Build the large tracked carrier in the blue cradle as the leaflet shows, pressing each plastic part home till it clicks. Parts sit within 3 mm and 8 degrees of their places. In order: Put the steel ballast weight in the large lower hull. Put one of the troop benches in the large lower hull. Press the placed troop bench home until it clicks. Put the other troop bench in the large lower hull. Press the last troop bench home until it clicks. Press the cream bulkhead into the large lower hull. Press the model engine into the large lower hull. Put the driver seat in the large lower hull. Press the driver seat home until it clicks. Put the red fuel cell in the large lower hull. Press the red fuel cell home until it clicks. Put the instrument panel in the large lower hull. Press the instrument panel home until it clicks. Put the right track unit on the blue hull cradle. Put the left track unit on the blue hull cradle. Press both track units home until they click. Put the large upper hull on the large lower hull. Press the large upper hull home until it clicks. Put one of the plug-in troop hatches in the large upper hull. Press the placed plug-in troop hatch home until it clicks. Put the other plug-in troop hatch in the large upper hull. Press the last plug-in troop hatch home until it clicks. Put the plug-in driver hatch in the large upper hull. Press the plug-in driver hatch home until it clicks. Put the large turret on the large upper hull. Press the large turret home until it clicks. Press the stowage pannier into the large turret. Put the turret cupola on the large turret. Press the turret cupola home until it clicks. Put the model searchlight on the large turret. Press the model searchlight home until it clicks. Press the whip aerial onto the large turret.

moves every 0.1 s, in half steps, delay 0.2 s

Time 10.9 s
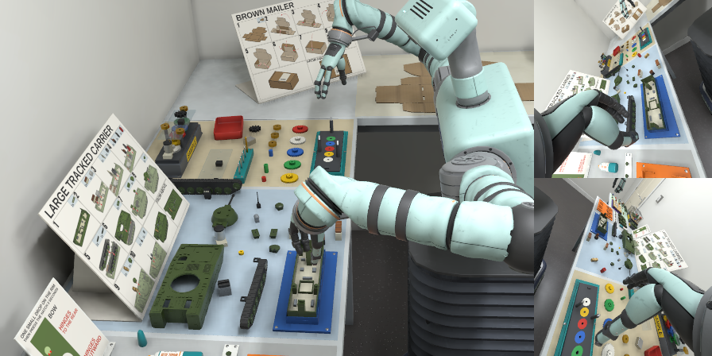C532 R523681653500600500436500423080t513490603i518589604m503590605e596674691 L501681480500600500542500409026t513480604i518441605m504442605e575640428

hold
hold
hold
hold
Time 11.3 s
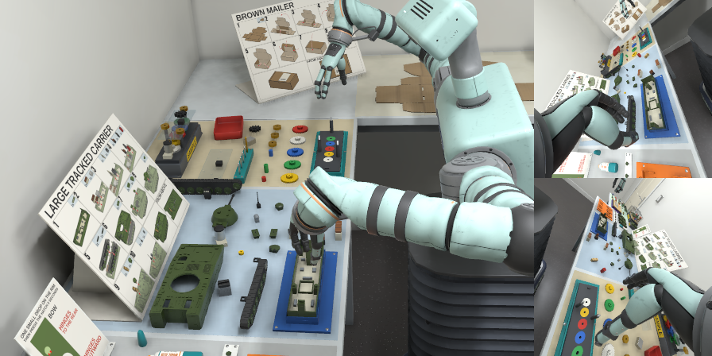C532 R523681653500600500436500423080t513490603i518589604m503590605e596674691 L501681479500600500542500409026t513480604i518441605m504442605e575640428

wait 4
R500498500
R491502505
R478508511500502500500t500502501i500498501m500497500
R459516517500504500500t500508501i500492501m500492500
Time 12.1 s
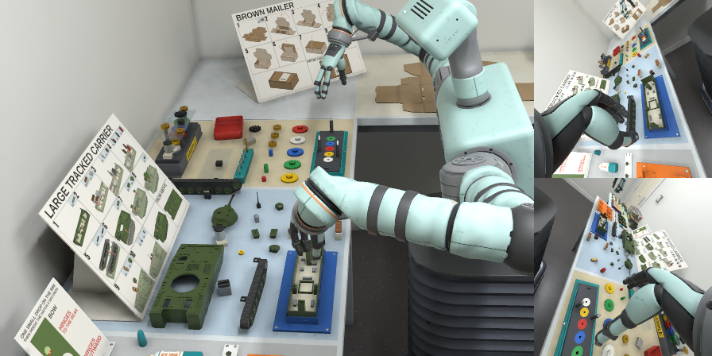C532 R523681653500600500436500423080t513490603i518589604m503590605e596674691 L501681479500600500542500409026t513480604i518441605m504442605e575640428

R444522524t500511501i500489501m500488500
R433526528501504502500t500512500i500488500m500488500
R426530532501506502500t500512500i500489500m500488500e444506496
R423532534501506502500t500511500i500490500m500489500e435522492
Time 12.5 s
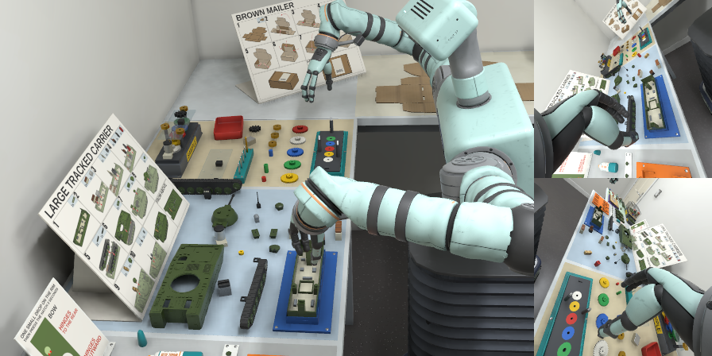C532 R512686658500600500435500424068t513499605i518579606m503580605e591672691 L501681479500600500542500409026t513480604i518441605m504442605e575640428

R420532534501506502500t500515500i500491500m500494500e427528487
R419532532501506502500t500502500i500499500m500499500
R421534531501506502500t500505500i500496500m500497500
R422532533t500498500i500500499m500498500
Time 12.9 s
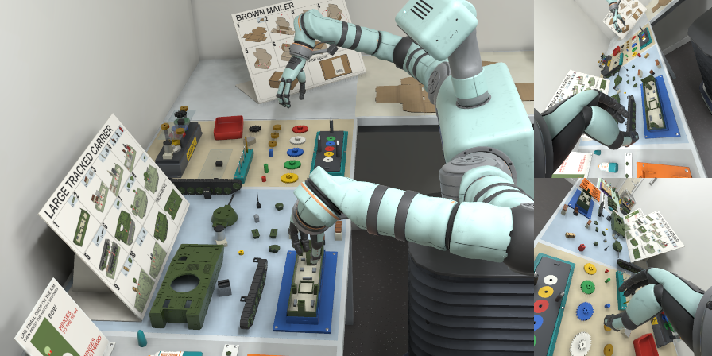C532 R495693665501600499432500427042t513513605i518567605m504569605e578675690 L501681479500600500542500409026t513480604i518441605m504442605e575640428

R420532534501504502500i500499500
R420534534502506503500i500501500
R423538532502506503500
R434544525501506502500
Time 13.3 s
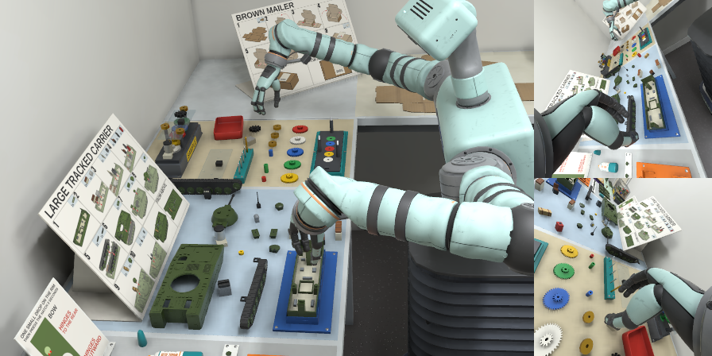C532 R479700672501600499430500429042t513513605i518567605m504567605e562680684 L501681479500600500542500409026t513480604i518441605m504442605e575640428

R448550519
R471552510503502501500
R490548503
R499536503
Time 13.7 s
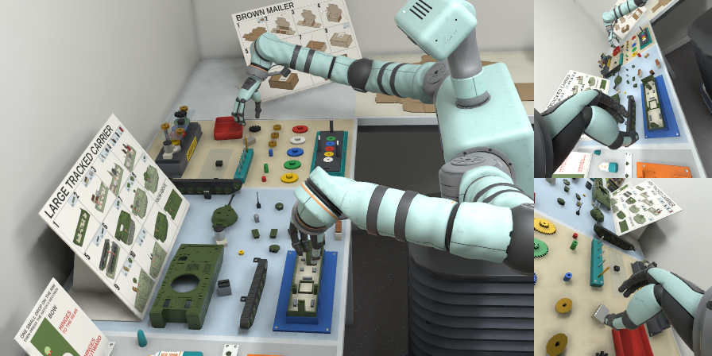C532 R464712678501600499427500431043t513512605i518567605m504567605e547682675 L501681479500600500542500409026t513480604i518441605m504442605e575640428

R503524501
R502514499
R502506499
hold
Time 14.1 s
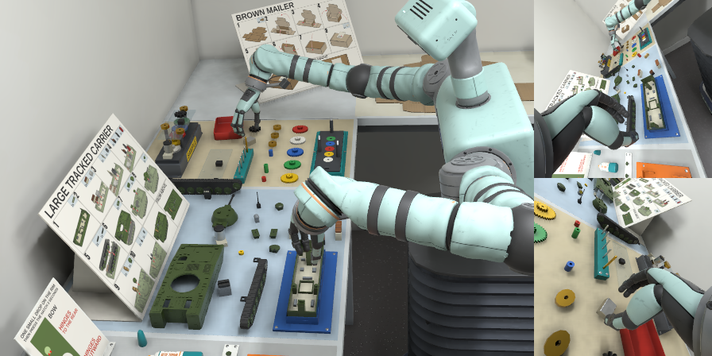C532 R463720679500600500427500432043t513512605i518567605m504567605e546686673 L501681479500600500542500409026t513480604i518441605m504442605e575640428

R503498498
hold
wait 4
R503506501
R501514502501502502500
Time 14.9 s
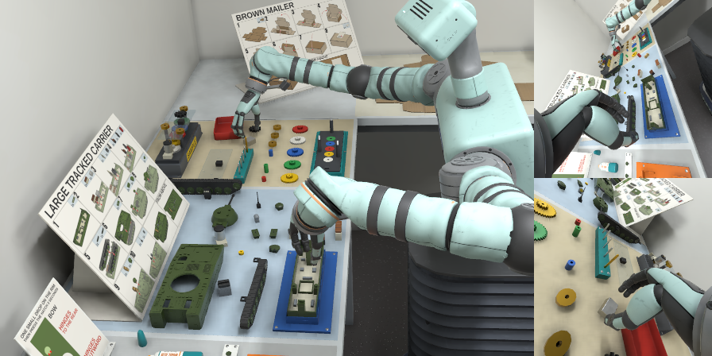C532 R463721679500600500427500432043t513512605i518567605m504567605e546686673 L501681479500600500542500409026t513480604i518441605m504442605e575640428

R501516502
R503516501
R504514500
R503510501
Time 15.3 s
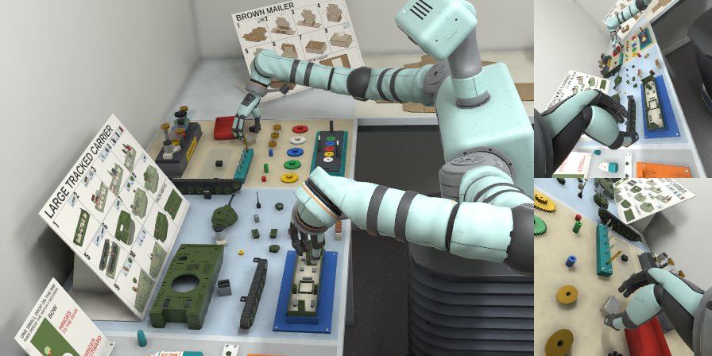C532 R463723679500600500426500432043t513512605i518567605m504567605e546688673 L501681479500600500542500409026t513480604i518441605m504442605e575640428

R503506501
R502504499
hold
hold
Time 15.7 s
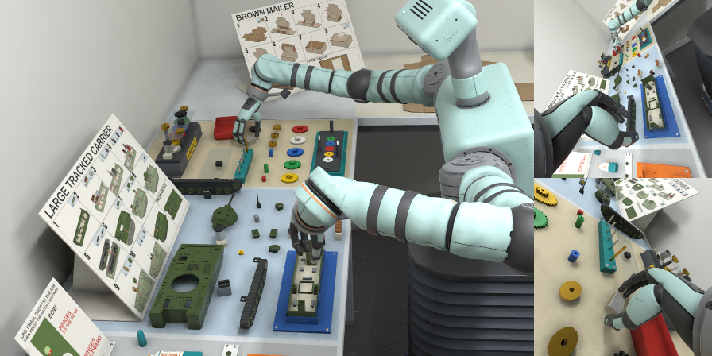C532 R463727679500600500426500432043t513512605i518567605m504567605e546689672 L501681479500600500542500409026t513480604i518441605m504442605e575640428

Rt500503500i500497500m500497500
Rt500505500i500495500m500495500
Ri500495500m500495500
Rt500505500i500495500m500495500
Rt500504500i500495500m500495500
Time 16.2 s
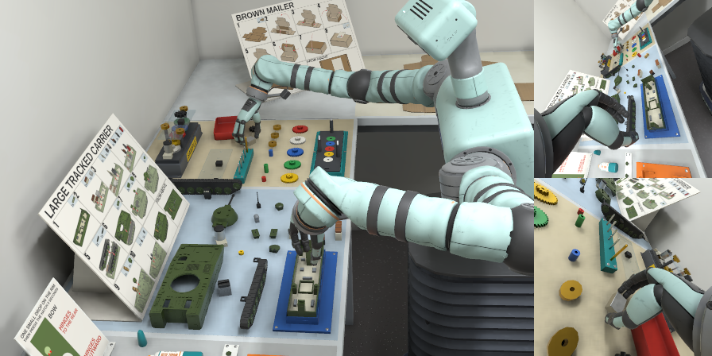C532 R463727679500600500426500432036t513515605i518564605m504564605e546689672 L501681479500600500542500409026t513480604i518441605m504442605e575640428

Rt500504500i500495500m500495500
Rt500505500i500495500m500495500
Rt500501500i500499500m500499500
Rt500509498i500495499m500498499
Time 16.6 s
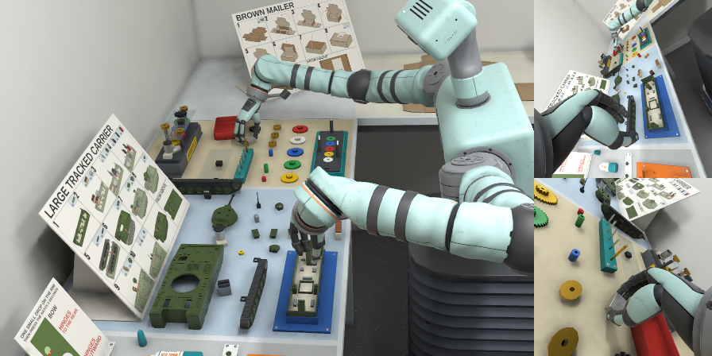C532 R463727679500600500426500432028t513518605i518559606m504559606e546689672 L501681479500600500542500409026t513480604i518441605m504442605e575640428

Rt501516496i500491497m500496498
Rt501520494i500488496m500494497
hold
Rt502520494i499487497m500492498
hold
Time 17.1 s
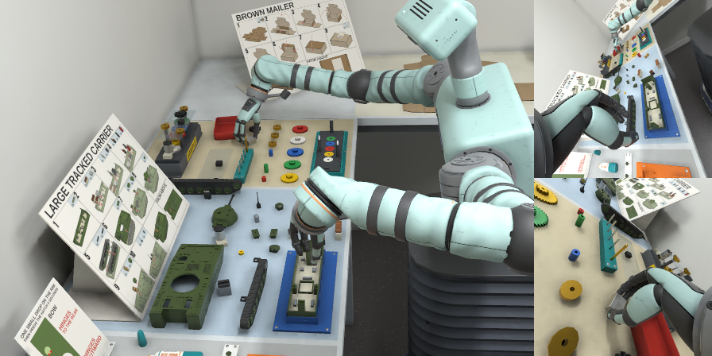C532 R463727679500600500426500432025t513520605i518557605m504558605e546689672 L501681479500600500542500409026t513480604i518441605m504442605e575640428

hold
R503480498
R503462498
R503440498
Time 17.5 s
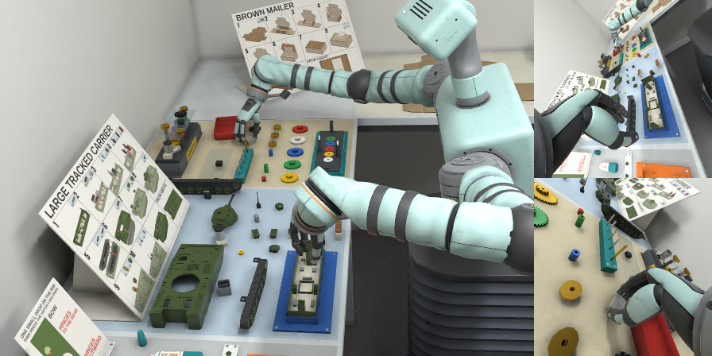C532 R463727679500600500426500432025t513520604i518557606m503558605e546689672 L501681479500600500542500409026t513480604i518441605m504442605e575640428

R505426492500498500500
R510422466500496500500
R514430438500494500500
R520456416498490501500
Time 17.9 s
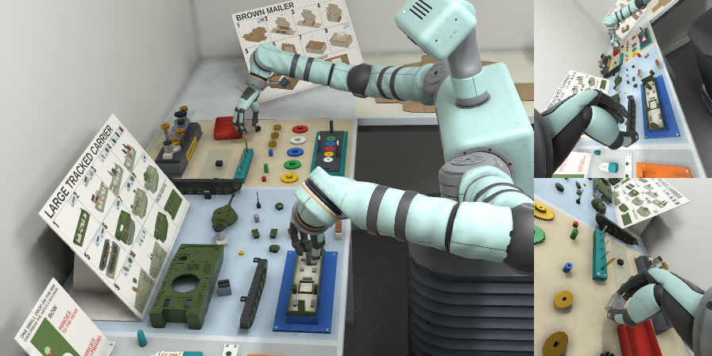C532 R463718679500600500427500432025t513520604i518557606m503558605e546685674 L501681479500600500542500409026t513480604i518441605m504442605e575640428

R523482402497488499500
R525496397497488499500
R526498394498486501500
R523498393498486501500
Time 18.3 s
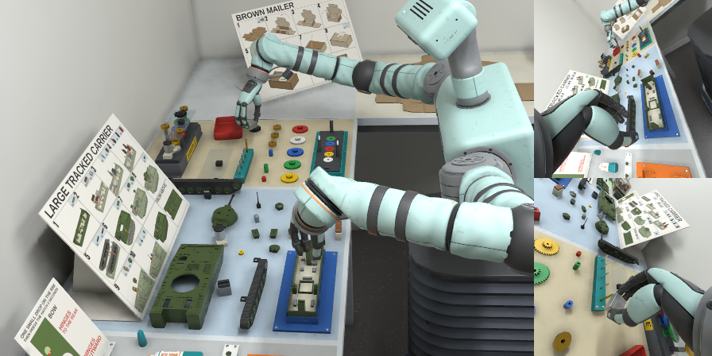C532 R466706661500600501431500427024t513520604i518557606m503558605e550685676 L501681479500600500542500409026t513480604i518441605m504442605e575640428

R523498393499488498500
R525498392499488498500
R524498395498488501500
R524496395498486501500e472518472
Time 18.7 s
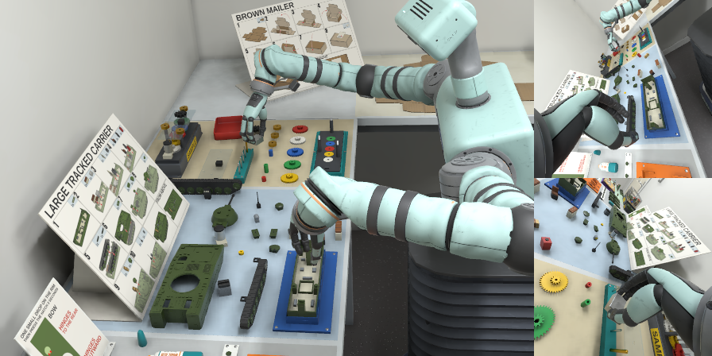C532 R471707641499600501438500422024t513520604i518557606m503558605e550687675 L501681479500600500542500409026t513480604i518441605m504442605e575640428

R524496395497486499500
R524498395497488499500
R525496397498488501500
R525496397498488501500
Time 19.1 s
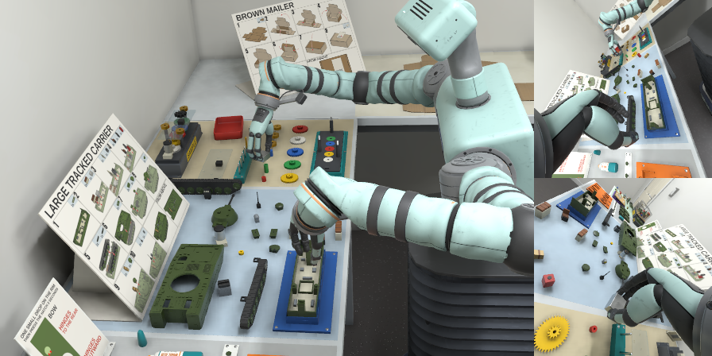C532 R476707615500600501446500416024t513520604i518557606m503558605e544690671 L501681479500600500542500409026t513480604i518441605m504442605e575640428

R525496397498488501500
R523496398500486500500e457512444
R523496398500486500500
R523496398498488501500
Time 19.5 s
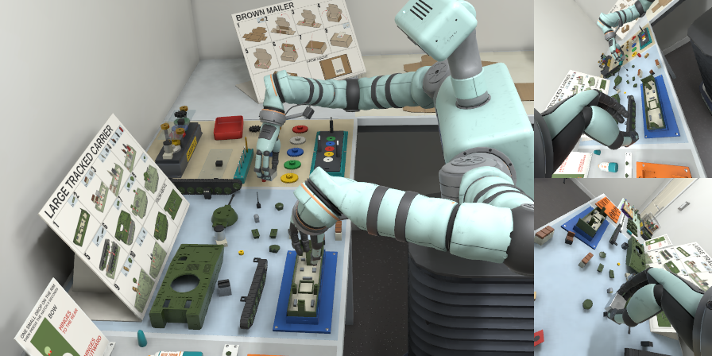C532 R481707592499600500454500411024t513520604i518557606m503558605e536691662 L501681479500600500542500409026t513480604i518441605m504442605e575640428

R523496398497488499500t501519495i500487496
R524496400497488499500
R526496399498488501500e470504422
R524496400498488501500e473504419
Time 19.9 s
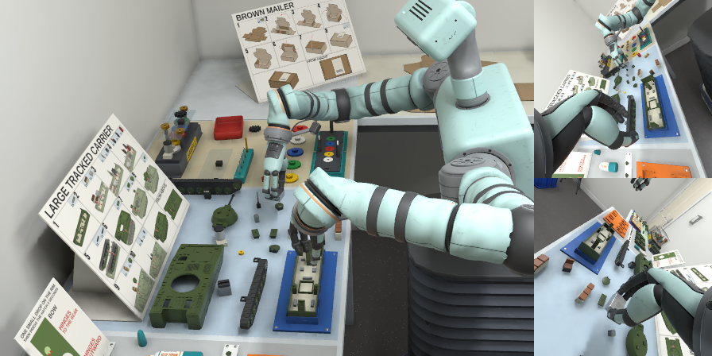C532 R485707569499600500463500407025t513520605i518557606m503558605e527692648 L501681479500600500542500409026t513480604i518441605m504442605e575640428

R524498400498488501500e476500417
R524498400498488501500e481496416
R524496400498488501500e486492413
R523496398498488501500e489488411
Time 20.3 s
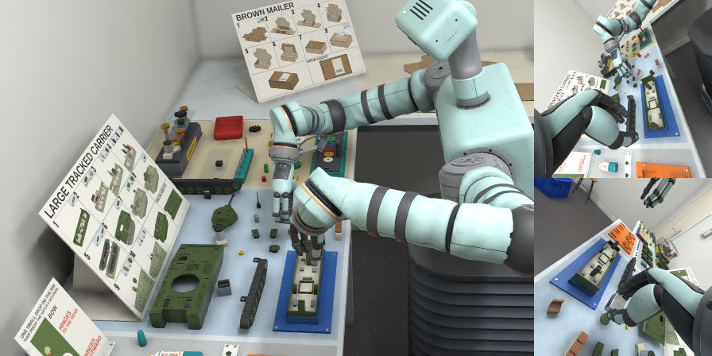C532 R490707546500600500472500404025t513520605i518557605m503557605e521692631 L501681479500600500542500409026t513480604i518441605m504442605e575640428

R524498400498488501500e489474418
R522504408498490501500e495476424
R518512420498490501500
R514526445
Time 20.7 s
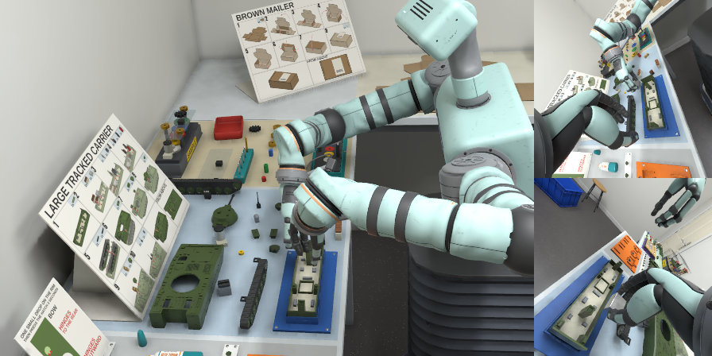C532 R495707526500600500480500402025t513520605i518557605m503557605e518687612 L501681479500600500542500409026t513480604i518441605m504442605e575640428

R508538470498496501500
R504536491
R503526501498500501500
R501514502
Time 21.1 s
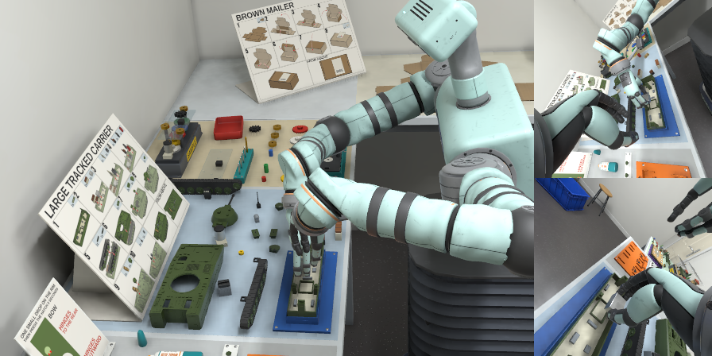C532 R498713510499600500487500401025t513520605i518557605m503557605e519688601 L501681479500600500542500409026t513480604i518441605m504442605e575640428

R501506502
hold
hold
hold
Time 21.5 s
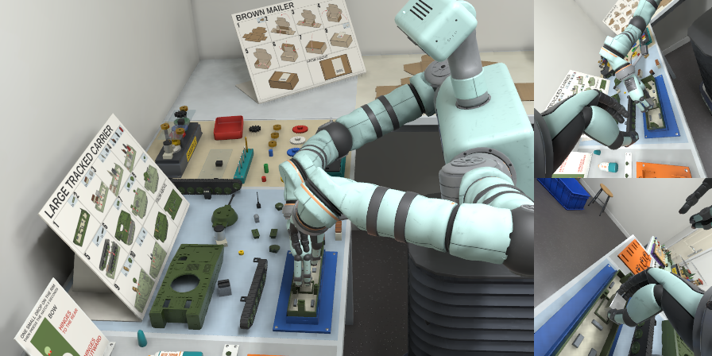C532 R498718509499600500487499401025t513520605i518557605m503557605e520691601 L501681479500600500542500409026t513480604i518441605m504442605e575640428

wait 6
R503496505
hold
hold
R503496501
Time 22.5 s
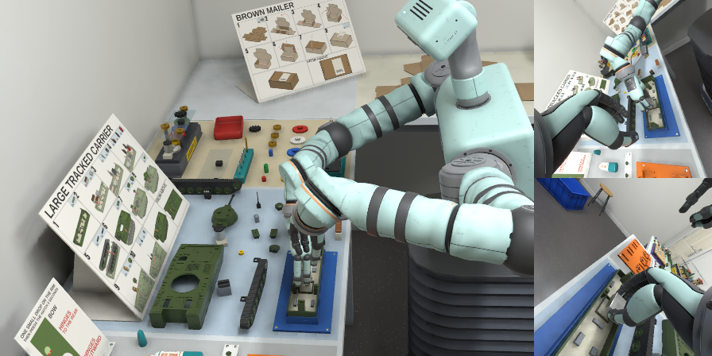C532 R498718510499600500487499401025t513520605i518557605m503557605e520691601 L501681479500600500542500409026t513480604i518441605m504442605e575640428

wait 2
R504500502498500501500
R507506503
R505508504498498501500
R504506502
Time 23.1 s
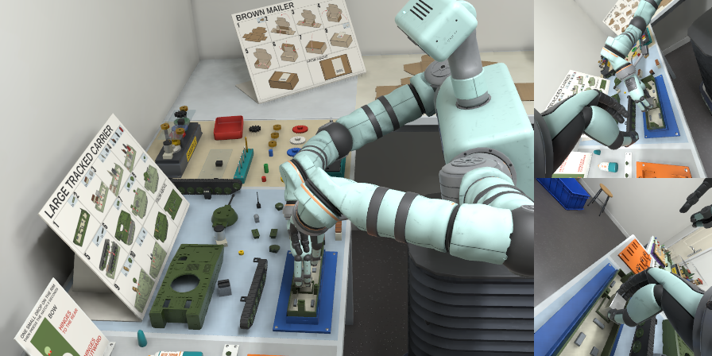C532 R498719510499600499487499401025t513520605i518557605m503557605e520692602 L501681479500600500542500409026t513480604i518441605m504442605e575640428

hold
R503498501
hold
hold
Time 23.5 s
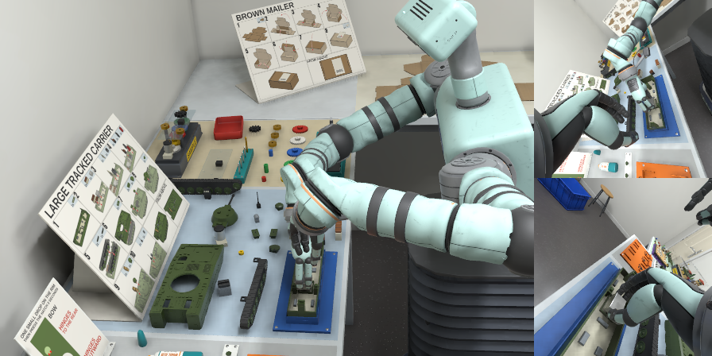C532 R498721510499600498488498401025t513520605i518557605m503557605e521693602 L501681479500600500542500409026t513480604i518441605m504442605e575640428

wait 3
R504498502499500503500
R504502502
R501504502501502502500
R501504502t502520494i499487496
R503502501
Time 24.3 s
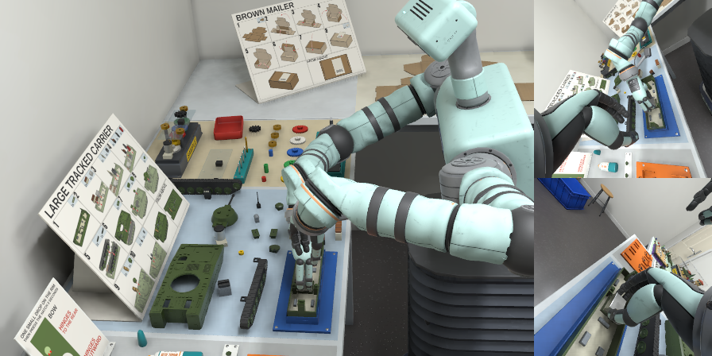C532 R499721510497600498487498401025t513520605i518557605m503557605e521694602 L501681479500600500542500409026t513480604i518441605m504442605e575640428

R504500502
hold
hold
hold
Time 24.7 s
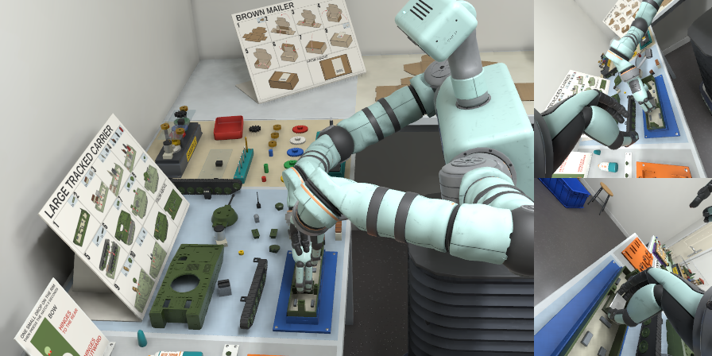C532 R499722510497600499487498401025t513520605i518557605m503557605e521695602 L501681479500600500542500409026t513480604i518441605m504442605e575640428

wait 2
R501498502t501510498i499494499m500496499
Rt500499500i500499500m500499500
R503496501i500501500m500501500
Rt500499500i500501500m500502500
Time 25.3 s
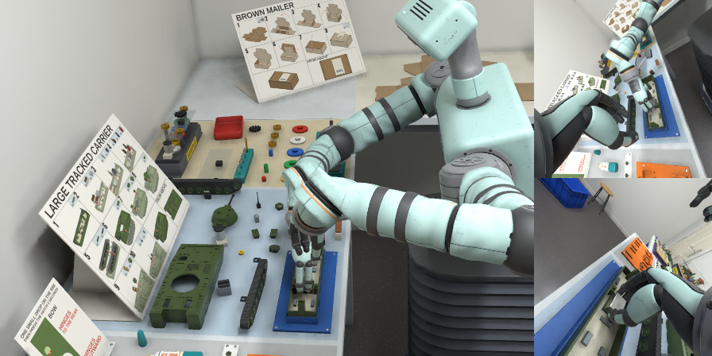C532 R498723510497600499487498401025t513519605i517557606m503558606e521695602 L501681479500600500542500409026t513480604i518441605m504442605e575640428

Rt500499500i500502500m500503500
Rt500498500i500503500m500503500
Rt500495500i500506500m500505500
Rt500497500i500504500
hold
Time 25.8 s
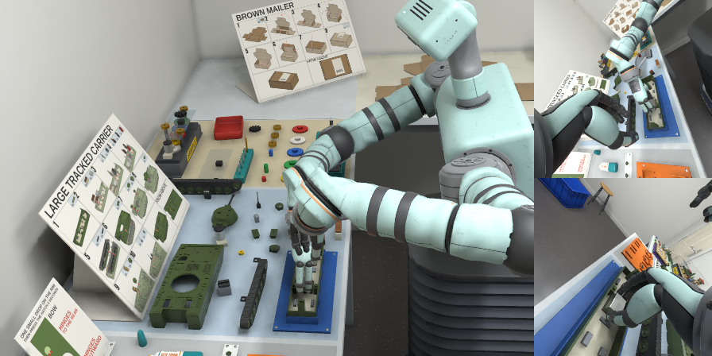C532 R499722510497600499487498401032t513516605i518560606m503561606e521694602 L501681479500600500542500409026t513480604i518441605m504442605e575640428

hold
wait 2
R502482503t500501500
R502466503t500505500i500496500m500496500
R504446502t500505499i500497499m500498499
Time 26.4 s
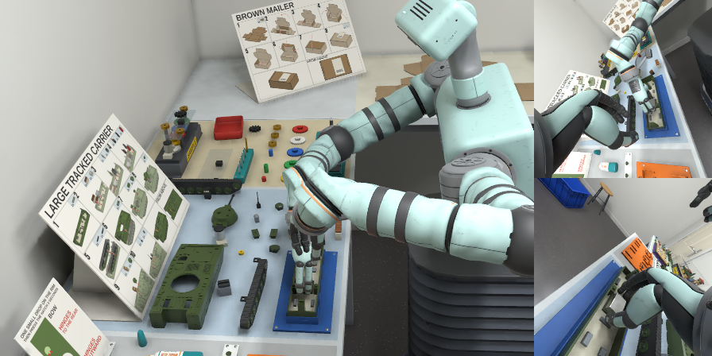C532 R499722510497600499487498401037t513514605i518564606m503564606e521694602 L501681479500600500542500409026t513480604i518441605m504442605e575640428

R501434506500506500500t500510498i500493499m500496499
R499444526500524500500t500501500i500498500m500499500
R498462548500542500500t500506499i500495499m500497499
R497480558499552498500t500498501i500501500m500498500
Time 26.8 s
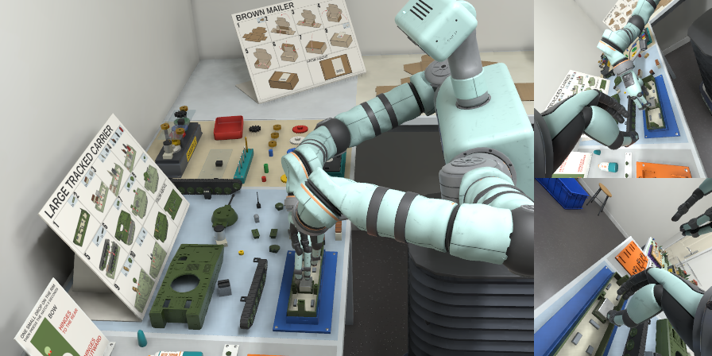C532 R499714510497600499486498401030t513518604i518560605m503562605e519688602 L501681479500600500542500409026t513480604i518441605m504442605e575640428

R496492560499554498500
R495496559500556500500e497496541
R495496559502556499500e498492536
R495496559501556497500
